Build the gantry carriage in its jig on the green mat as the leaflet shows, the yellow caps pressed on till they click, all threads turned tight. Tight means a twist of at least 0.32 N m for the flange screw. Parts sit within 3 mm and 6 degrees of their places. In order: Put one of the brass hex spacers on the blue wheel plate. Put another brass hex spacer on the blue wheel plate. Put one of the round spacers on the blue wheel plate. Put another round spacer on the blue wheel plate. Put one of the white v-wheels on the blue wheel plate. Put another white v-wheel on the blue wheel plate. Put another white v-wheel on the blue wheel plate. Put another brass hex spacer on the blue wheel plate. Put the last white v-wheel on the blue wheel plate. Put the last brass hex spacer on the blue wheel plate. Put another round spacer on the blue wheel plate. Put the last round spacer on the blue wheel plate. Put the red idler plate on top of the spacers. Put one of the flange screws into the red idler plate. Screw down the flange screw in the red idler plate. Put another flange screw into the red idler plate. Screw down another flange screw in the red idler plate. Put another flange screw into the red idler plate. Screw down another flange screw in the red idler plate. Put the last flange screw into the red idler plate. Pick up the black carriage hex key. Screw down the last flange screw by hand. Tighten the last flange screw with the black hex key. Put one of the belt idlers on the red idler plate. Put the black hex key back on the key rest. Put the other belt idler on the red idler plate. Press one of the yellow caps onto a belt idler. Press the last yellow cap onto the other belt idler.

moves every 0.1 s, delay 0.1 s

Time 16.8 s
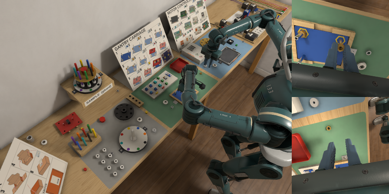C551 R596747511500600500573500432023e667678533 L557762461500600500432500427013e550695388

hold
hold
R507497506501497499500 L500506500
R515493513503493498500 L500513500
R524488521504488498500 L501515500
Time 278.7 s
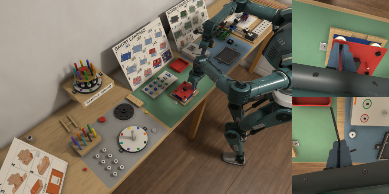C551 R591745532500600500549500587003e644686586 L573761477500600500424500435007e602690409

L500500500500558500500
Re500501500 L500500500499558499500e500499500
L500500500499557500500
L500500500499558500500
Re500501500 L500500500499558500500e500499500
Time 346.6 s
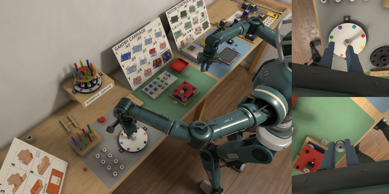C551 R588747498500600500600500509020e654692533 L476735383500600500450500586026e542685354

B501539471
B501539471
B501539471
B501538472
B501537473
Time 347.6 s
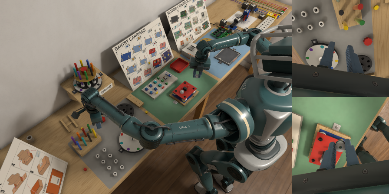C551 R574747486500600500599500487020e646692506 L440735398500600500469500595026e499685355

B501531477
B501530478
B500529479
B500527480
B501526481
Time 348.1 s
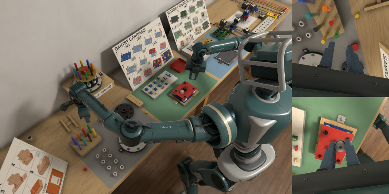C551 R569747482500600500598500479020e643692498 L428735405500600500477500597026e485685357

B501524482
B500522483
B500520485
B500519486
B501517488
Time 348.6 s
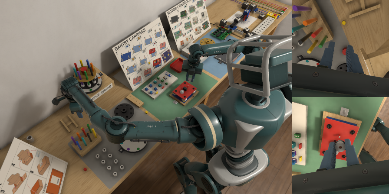C551 R564747479500600500596500472020e638692488 L418735413500600500484500599026e470685361

B501515489
B500513490
B500511492
B500509494
B500507495
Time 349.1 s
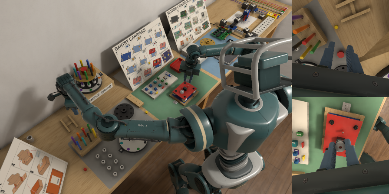C551 R561747478500600500595500469020e636692485 L412735417500600500488500599026e464685363

B500505496
hold
hold
hold
R505505505 L496509493500502498500
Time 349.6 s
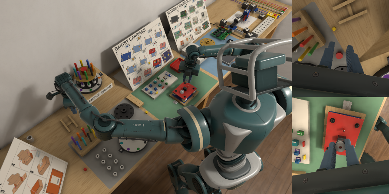C551 R560747478500600500595500468020e635692484 L411735418500600500489500599026e462685364

R510511509 L491519487500505496500
R511513510 L489530485500507494500
R510511509500499500500 L491539487500508493500
R506506506 L495544492500507494500
L499542497500506496500
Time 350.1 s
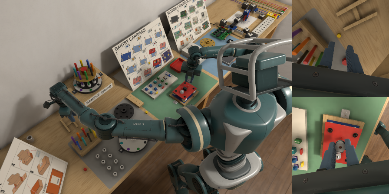C551 R565752482500600500595500469020e640694484 L407750411510600500500500600026e462691369

L501534499500505497500
L501525500500503498500
L500513500500501499500
hold
hold
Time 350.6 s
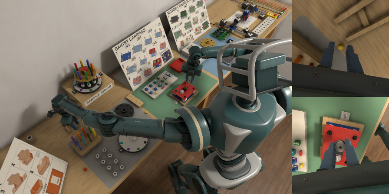C551 R565752482500600500595500469020e640694484 L407764411514599499506500600026e463697374

hold
R498506495
R497512491
R498511494
R499507498499501500500
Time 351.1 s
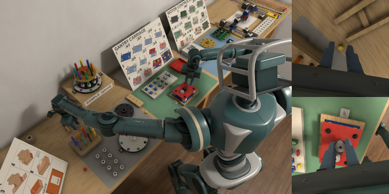C551 R564755480500600500595500469020e639696484 L407764411514599499506500600026e463697374

R500506500
R500506500500500500500
R500505500
R500504500 L502501500500498500500
L510509502500486500500
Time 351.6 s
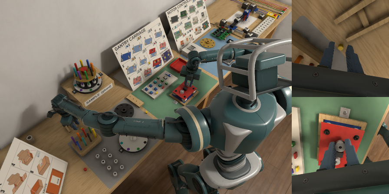C551 R564758480500600500595500468020e639698484 L407764411514599499504500600026e463697373

L517518503500476500500e498498476
L514520502500482500500
L507517501500493500500
L502510501
hold
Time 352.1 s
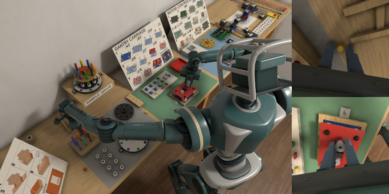C551 R564758480500600500595500468020e639698484 L412772412513599502480500598025e462697367

L500502500
hold
R500502500 L500501500500500500500
R500508500 L500499500
R500514500500500500510 L500496500
R500510500500500500506
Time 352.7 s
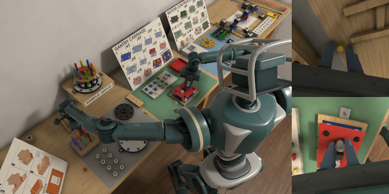C551 R564762480500600500595500468023e639699484 L412772412513599503480500598026e462697366

R500503500
hold
L500500500500500500474
hold
hold
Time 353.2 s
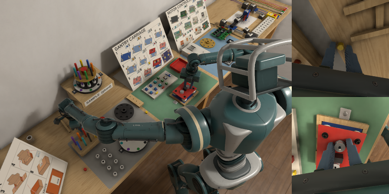C551 R564762480500600500595500468026e639700484 L412771412513599503480500598014e462697366

hold
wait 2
R500499500
R500487500
R503474500 L500498500
R518473501 L498487499
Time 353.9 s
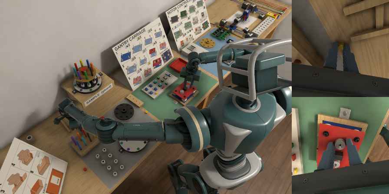C551 R564757480500600500595500468026e640697484 L412771412513599503480500598013e462697366

R536479503 L497473497
R548487505 L500461491
R553493505 L502453486
R555495504 L503449482
R555496504 L506450483
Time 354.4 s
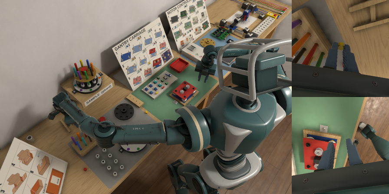C551 R587750482500600500595500468026e659694483 L412752407513599503480500598013e462692359

R555496505e552494481 L521462494
R555496505 L538477507
R551496504 L548491517
R545497504 L552501523
R533498503 L553505525
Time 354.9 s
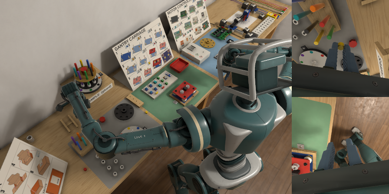C551 R619747485499600500595500468026e693692469 L433738411513599502480500598013e464690346

R521498502 L553505525
R510499501 L553505526501500499500
L554505526e499497509
R500500500 L554505525e498495514
L553505525e498495518
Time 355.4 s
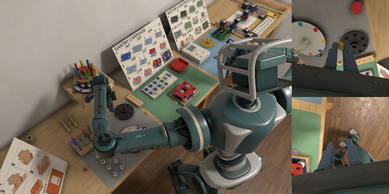C551 R624747485500600500595500468026e697692465 L459740423513599502480500598013e464690347

L553505525e497495523
L553504525
L553504525
L553504525
L552504525501500500500
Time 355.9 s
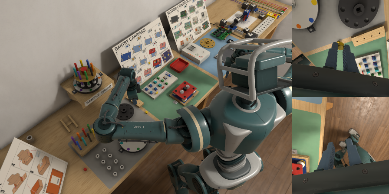C551 R624747485500600500595500468026e697692465 L489742437513599502480501598013e462687362

L552504524
L553504524501500499500e508495545
L553504524e512494547
L552504524e516495548
L552504525e521499550
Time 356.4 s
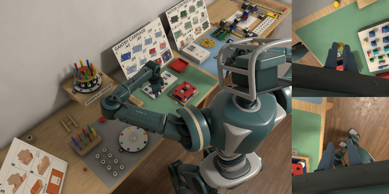C551 R624747485500600500595500468026e697692465 L521745452513599502480500598013e468684392

L553503525e525499549
L553504524e528500546
L552504524e531500543
L550504523e533500539
L541507519e530504531
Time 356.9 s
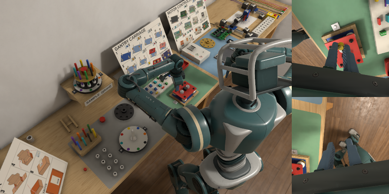C551 R624747485500600500595500468026e697691465 L550747466513599502480501598013e484684418

L529511513e523504521
L514508507e510503509
L504502502
hold
hold
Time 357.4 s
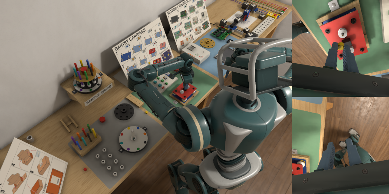C551 R624747485500600500595500468026e697691465 L558750469514599502480500598013e491686424

L494505500
L490511499
L493511499
L498507500
L500505501
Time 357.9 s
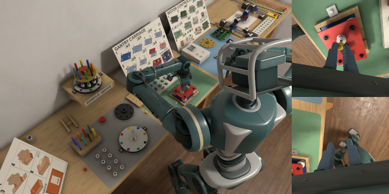C551 R624747485500600500595500468026e697691465 L555754469514599502480500598013e489688423

L500505500
L500505500
L500504500
hold
hold
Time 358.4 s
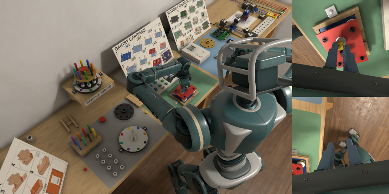C551 R624747485500600500595500468026e697691465 L555756469514599502480500598013e489689423

hold
L501504500
L501509500
L500511500
L500514500
L500514500
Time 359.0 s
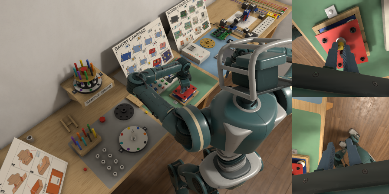C551 R624747485500600500595500468026e697691465 L555757469513599503480500598013e489690423

hold
L500511499500500500500
hold
hold
hold
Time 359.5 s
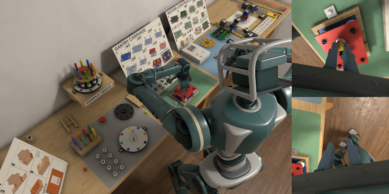C551 R625747485500600500595500468026e697691465 L555758469514599504480499598013e489690423

L500503500
L500496500
L500495500
hold
hold
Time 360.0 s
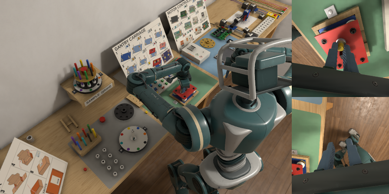C551 R624747485500600500595500468026e697691465 L555757469513599503480500598013e489690423

hold
L500500500
L500501500500500500510
L500501500500500500507
hold
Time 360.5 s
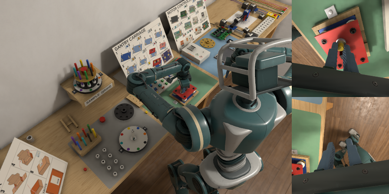C551 R624747485500600500595500468026e697691465 L555758469513599503480500598013e489690423

hold
L499498500500500500505
L495488498
L487479494
L469485484500500502500e478487478
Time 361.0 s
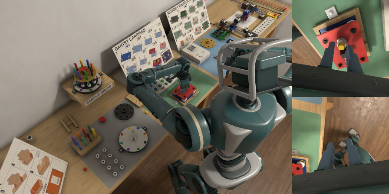C551 R625747485500600500595500468026e697691465 L553754468513599503480500598024e487688421

L452496476499500504500e469490466
L445501473499500504500e467495459
L444501472499500503500
L444500472499500504500
L444502472498500504500
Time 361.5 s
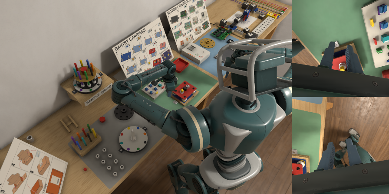C551 R624747485500600500595500468026e697692465 L526752455508600502480499598024e470685397

L446508474498500504500
L450516476499500504500e487504460
L466527483499500504500
L483533491
L494523497
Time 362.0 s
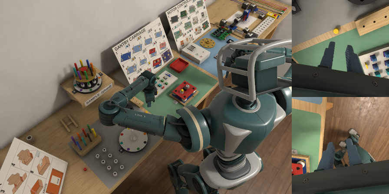C551 R624747485500600500595500468026e697692465 L502761442501600500480500598024e464689380

L498507500500500501500
hold
hold
L501500500
hold
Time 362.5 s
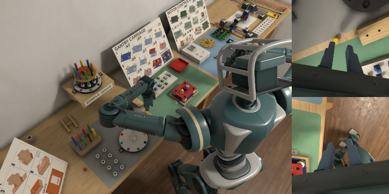C551 R624747485500600500595500468026e697692465 L501764442500600500480500598024e464690380

L500501500500491500500
L500502499500476500500
L500504497500464500500
L499504496501458500500e499501496
L499504497501455500500e499500497
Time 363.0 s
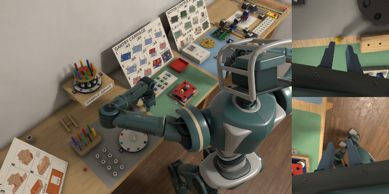C551 R624747485500600500595500468026e697692465 L501766441500600500436500577024e463691380

L500505497501454499500e500502499
L500507496500454499500
L500509496500454500500
L500512498500464500500
L500514499500482500500
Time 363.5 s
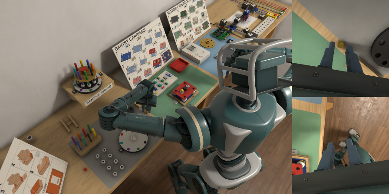C551 R624747485500600500595500468026e697692465 L501770439500600500400500505024e463694379

L500512500501495500500
hold
hold
hold
L500500500
L500497500
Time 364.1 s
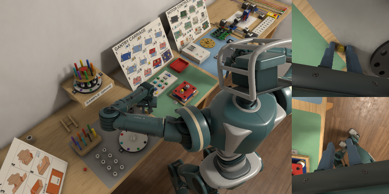C551 R624747485500600500595500468026e697692465 L501773439500600500400500501024e463695379

hold
L500498500500500500476
hold
hold
hold
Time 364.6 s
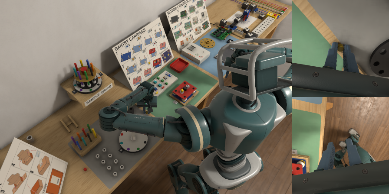C551 R624747485500600500595500468026e697692465 L501772439500600500400500501013e463695379

L500497500
L500485500
L501472501e499488498
Re500499501 L508461505500502500500e501483504
L518457512500503500500
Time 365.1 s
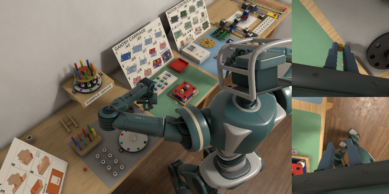C551 R624747485500600500595500468026e697692465 L502763440500600500400500501013e463692378

L533469522499504500500
L545484530499505500500
L551494533500505500500e523494555
L552498534501504500500e529496555
L551498534501504500500e533497551
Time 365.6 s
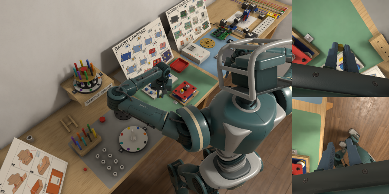C551 R624747485500600500595500468026e697692465 L523751454500600499400500510013e470686398

L551499534501505499500e538498548
L551500533500505499500
L551498533501504500500
L549499531501504500500
L544500529500504500500
